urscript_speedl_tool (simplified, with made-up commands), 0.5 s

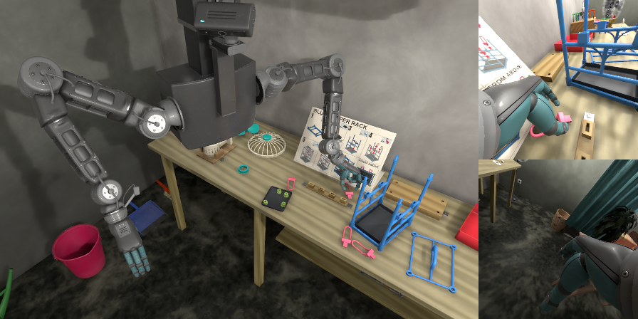R -337 829 565, 0 100 0, 54 0 -84, 96, tips 15 -12 123, 21 106 124, 4 106 125, -13 107 122. L 483 1029 1038, 0 92 -38, -100 0 0, 25, tips 15 -19 125, 15 -75 125, 6 -44 74, -10 -40 66. Base. Camera 1078, -2 63 78, 100 3 0

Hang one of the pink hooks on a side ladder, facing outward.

right: speedl(in_tool([0.000, 0.000, 0.000, 0.00, 0.00, 0.00]), a=5)
right: rq_move(0)
right: set_thumb([0.000, 0.000, 0.000])
right: set_index([0.000, 0.000, 0.000])
right: set_middle([0.000, 0.000, 0.000])
right: set_ring([0.000, 0.000, 0.000])
left: speedl(in_tool([-0.023, 0.000, 0.052, -0.01, 0.00, 0.02]), a=5)
left: rq_move(181)
left: set_thumb([0.000, 0.016, 0.002])
left: set_index([0.000, -0.015, 0.002])
left: set_middle([0.000, 0.000, 0.003])
left: set_ring([0.000, 0.000, 0.005])
set_base([0.000, 0.000, 0.000])
